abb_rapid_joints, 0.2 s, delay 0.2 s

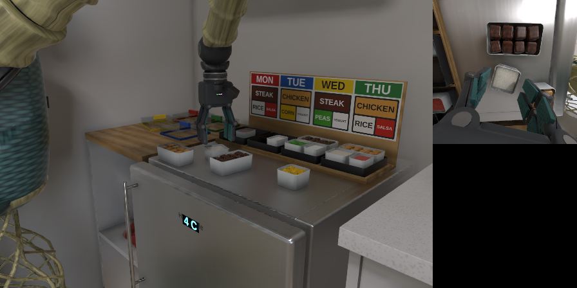R joints 131 36 40 125 -73 -55 -9, 593 -148 74, 1 0 -100, -98 21 -1, 66. Torso joints 605. Base. Camera 76 -925 315, 53 80 -27, 83 -56 -1
MoveAbsJ [131.4,36.2,40.4,125.3,-72.8,-55.2,-8.8], vmax, fine, tool0;
g_MoveTo 66.1;
Set_torso [605.2];
Set_base [0.0,0.0,0.0];

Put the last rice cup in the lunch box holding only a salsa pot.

MoveAbsJ [131.0,36.3,40.5,125.2,-73.1,-55.3,-8.6], vmax, fine, tool0;
Set_base [0.1,0.0,0.0];
